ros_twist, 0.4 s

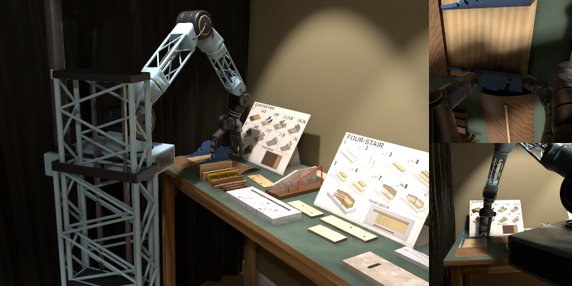R 722 -97 909, -10 26 -96, 77 -58 -24, 76, tips 0 -53 176, 30 102 174, 0 47 178, -30 95 176. Camera -1328 -897 1505, 90 37 -25, 38 -92 1

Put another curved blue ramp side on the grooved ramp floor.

twist: {linear: {x: 0.000, y: 0.000, z: 0.000}, angular: {x: 0.00, y: 0.00, z: 0.00}}
gripper: {position: 0.079}
thumb: {thumb_x: 0.000, thumb_y: -0.029, thumb_z: 0.002}
index: {index_x: 0.000, index_y: -0.012, index_z: 0.011}
middle: {middle_x: 0.000, middle_y: 0.038, middle_z: 0.004}
ring: {ring_x: 0.000, ring_y: 0.000, ring_z: 0.000}
